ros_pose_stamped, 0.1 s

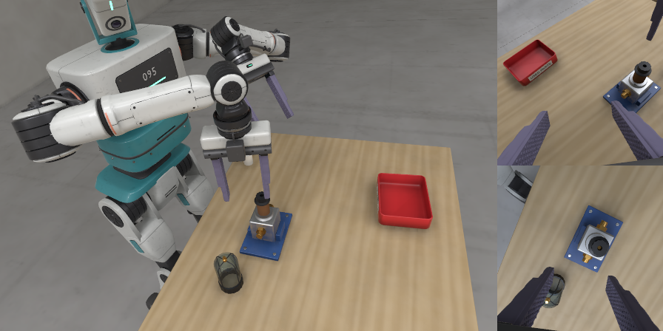R 527 -148 195, 0 0 -100, 86 51 0, 76. L 468 89 222, 60 -22 -77, -35 -94 0, 90. Base. Camera 875 -568 713, -48 61 -63, 84 53 -13
right_pose: {position: {x: 0.5266, y: -0.1479, z: 0.1954}, orientation: {x: -0.497, y: -0.868, z: 0.002, w: 0.001}}
right_gripper: {position: 0.0761}
left_pose: {position: {x: 0.4677, y: 0.0886, z: 0.2215}, orientation: {x: 0.925, y: -0.165, z: 0.337, w: 0.059}}
left_gripper: {position: 0.0900}
base: {forward: 0.0000, left: 0.0000, turn_left: 0.000}

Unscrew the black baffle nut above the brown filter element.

right_pose: {position: {x: 0.5271, y: -0.1085, z: 0.1847}, orientation: {x: -0.645, y: -0.764, z: 0.000, w: 0.000}}
right_gripper: {position: 0.0521}
left_pose: {position: {x: 0.4674, y: 0.0887, z: 0.2214}, orientation: {x: 0.925, y: -0.165, z: 0.337, w: 0.060}}
base: {forward: -0.0001, left: 0.0000, turn_left: 0.000}
